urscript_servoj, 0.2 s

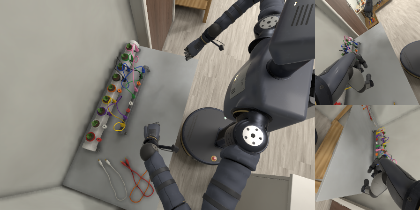R joints 57 85 -100 128 31 -18 -4, 383 -283 141, 40 -15 -90, 34 94 0, 11, tips 18 28 106, 18 66 108, 6 43 74, -10 40 66, -21 39 60. L joints 92 85 -113 123 105 -42 -45, 379 276 221, 0 0 -100, -35 94 0, 10, tips 18 -29 107, 18 -65 108, 6 -43 74, -10 -41 66, -21 -39 60. Torso joints 781. Base. Camera 276 397 1106, 17 -29 -94, -93 -37 -5
servoj([0.9897, 1.4847, -1.7477, 2.2311, 0.5376, -0.3144, -0.0648]) # right
rq_move(224) # right
set_thumb([0.018, 0.028, 0.106]) # right
set_index([0.018, 0.066, 0.108]) # right
set_middle([0.006, 0.043, 0.074]) # right
set_ring([-0.010, 0.040, 0.066]) # right
set_little([-0.021, 0.039, 0.060]) # right
servoj([1.6008, 1.4801, -1.9734, 2.1396, 1.8328, -0.7382, -0.7919]) # left
rq_move(227) # left
set_thumb([0.018, -0.029, 0.107]) # left
set_index([0.018, -0.065, 0.108]) # left
set_middle([0.006, -0.043, 0.074]) # left
set_ring([-0.010, -0.041, 0.066]) # left
set_little([-0.021, -0.039, 0.060]) # left
set_torso([0.781])
set_base([0.000, 0.000, 0.0000])

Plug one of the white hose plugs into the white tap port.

servoj([0.9893, 1.4832, -1.7463, 2.2330, 0.5343, -0.3188, -0.0609]) # right
rq_move(225) # right
set_index([0.018, 0.066, 0.107]) # right
set_little([-0.021, 0.039, 0.059]) # right
servoj([1.5999, 1.4834, -1.9733, 2.1374, 1.8374, -0.7387, -0.7996]) # left
rq_move(228) # left
set_middle([0.006, -0.044, 0.073]) # left
set_little([-0.021, -0.040, 0.059]) # left
set_base([0.000, 0.000, -0.0585])
